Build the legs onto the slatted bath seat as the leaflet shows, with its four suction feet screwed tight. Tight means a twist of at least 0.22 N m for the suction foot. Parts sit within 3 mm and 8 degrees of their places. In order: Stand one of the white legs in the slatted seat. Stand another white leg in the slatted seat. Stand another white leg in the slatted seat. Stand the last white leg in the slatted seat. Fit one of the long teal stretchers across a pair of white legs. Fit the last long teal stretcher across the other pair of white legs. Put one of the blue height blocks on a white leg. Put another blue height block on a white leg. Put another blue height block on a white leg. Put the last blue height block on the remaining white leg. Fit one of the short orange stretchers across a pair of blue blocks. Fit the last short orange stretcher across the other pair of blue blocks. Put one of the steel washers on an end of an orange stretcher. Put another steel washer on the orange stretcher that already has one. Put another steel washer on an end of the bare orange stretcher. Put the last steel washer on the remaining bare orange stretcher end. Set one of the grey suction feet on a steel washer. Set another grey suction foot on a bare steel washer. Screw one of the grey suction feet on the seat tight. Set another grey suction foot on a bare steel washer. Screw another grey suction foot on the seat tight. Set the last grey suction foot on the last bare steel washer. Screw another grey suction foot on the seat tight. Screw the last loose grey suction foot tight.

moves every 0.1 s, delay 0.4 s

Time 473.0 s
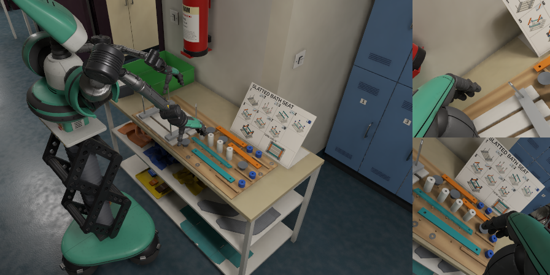C541 R484733520499600500572500569096t515488623i521606624m504606625r487607622l472604602e427620469 L461732619499600500428499430096t515512623i521394624m504394625r487393622l472396602e370689646

hold
R500496500e500497499 L500496500e499507497
R500489500e499491498 L500488500e498516490
R500480500e499482498 L500480499e498517484
R500475499e499476500 L500475500e498513481
R500474499e500474501 L499475500e498509479
R500479500e501482494 L499480500e498508478
R500487500e502491490 L500488500e498511477
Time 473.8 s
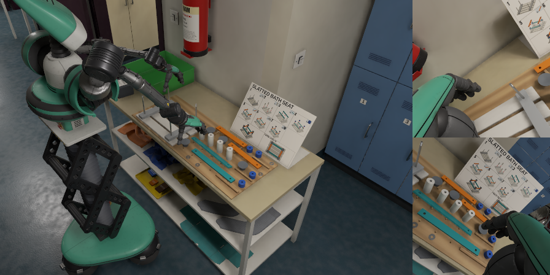C541 R484729520500600500572500569096t515488623i521606624m504606625r487607622l472604602e426616469 L461728619499600500428499431096t515512623i521394624m504394625r487393622l472396602e369694642

L501497500e499514481
hold
R500501501
hold
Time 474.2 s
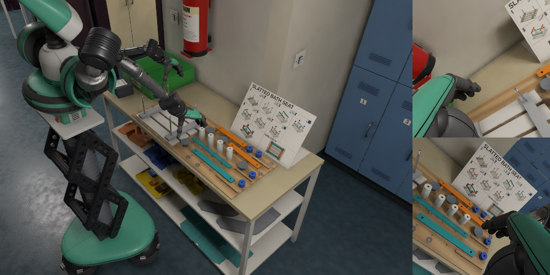C541 R484721520500600500572500569096t515488623i521606624m504606625r487607622l472604602e426609469 L460719619499600500428499431096t515512623i521394624m504394625r487393622l472396602e369696636

hold
B500499502
B500495511
B499490524
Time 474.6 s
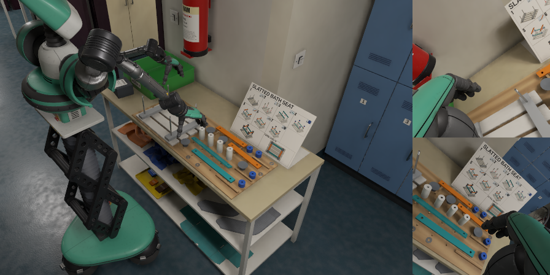C541 R484721520499600500572500569096t515488623i521606624m504606625r487607622l472604602e427609467 L461720619499600500428499431096t515512623i521394624m504394625r487393622l472396602e368700631

B499484538
B499478550
B499473561
B499470570
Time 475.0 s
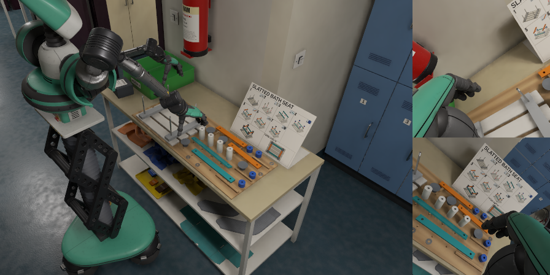C541 R486720523500600500570500572096t515488623i521606624m504606625r487607622l472604602e431609468 L459719621499600500430499428096t515512623i521394624m504394625r487393622l472396602e367700630

B499467577
B499465580
B499465581
B499467579
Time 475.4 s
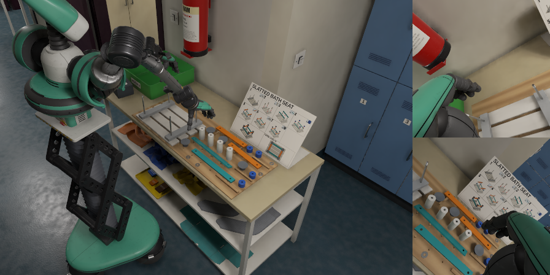C541 R496721537499600500557500582096t515488623i521606624m504606625r487607622l472604602e450609473 L453719629499600500443499418096t515512623i521394624m504394625r487393622l472396602e361700623

B499468574
B499471567
B499475558
B499480547
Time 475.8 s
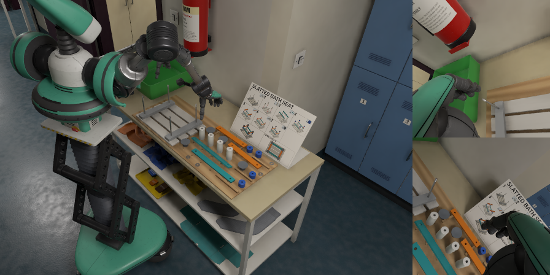C541 R505721558499600500537500593096t515488623i521606624m504606625r487607622l472604602e474608486 L443719638499600500463499407096t515512623i521394624m504394625r487393622l472396602e354700612

B499485533
B499492519
hold
hold
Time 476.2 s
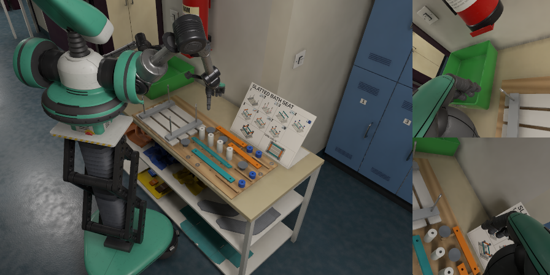C541 R508721574499600500522500597096t515488623i521606624m504606625r487607622l472604602e487608497 L435720643499600500478499403096t515512623i521394624m504394625r487393622l472396602e351700604

hold
hold
hold
hold
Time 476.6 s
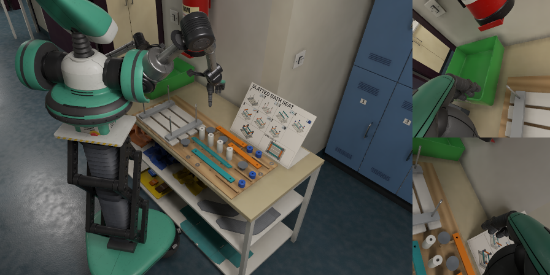C541 R509721578499600500518500598096t515488623i521606624m504606625r487607622l472604602e493608502 L432720644499600499482499402096t515512623i521394624m504394625r487393622l472396602e350700600

R499501501
R496502503499498500500
R492505506499496500500
R488509510498494499500
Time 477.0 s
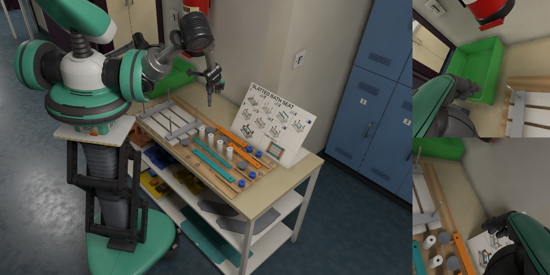C541 R509721578499600500518500598096t515488623i521606624m504606625r487607622l472604602e493609502 L432720644499600499482499402096t515512623i521394624m504394625r487393622l472396602e350700600

R483512514498492499500
R479514517498490499500
R475516520499488500500
R471516523500487500500e524531510
